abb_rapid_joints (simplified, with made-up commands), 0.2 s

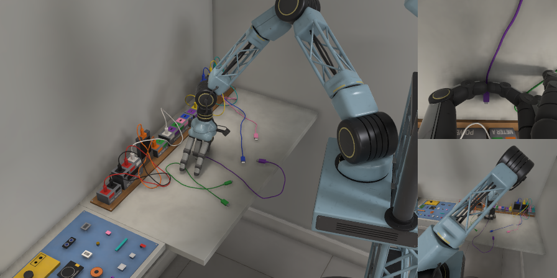R joints 56 60 38 104 127 -34 112, 651 -273 824, 6 8 -99, 14 99 9, 0, tips 0 -12 157, 30 116 164, 0 7 160, -30 115 164. Torso joints 591. Base. Camera 116 1435 2290, 22 -76 -61, -96 -27 -2
MoveAbsJ [55.7,60.4,37.9,104.0,126.7,-33.7,111.6], v10, fine, tool0;
g_MoveTo 0.0;
Set_thumb [0.0,-12.1,157.1];
Set_index [30.3,116.2,163.6];
Set_middle [0.0,7.4,159.8];
Set_ring [-30.3,115.5,164.3];
Set_torso [590.9];
Set_base [0.0,0.0,0.0];

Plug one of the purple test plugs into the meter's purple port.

MoveAbsJ [56.0,60.0,38.3,104.2,127.1,-34.1,111.3], v30, fine, tool0;
Set_thumb [0.0,5.9,145.6];
Set_index [30.3,108.3,169.0];
Set_middle [0.0,-21.2,138.3];
Set_ring [-30.3,107.6,169.7];
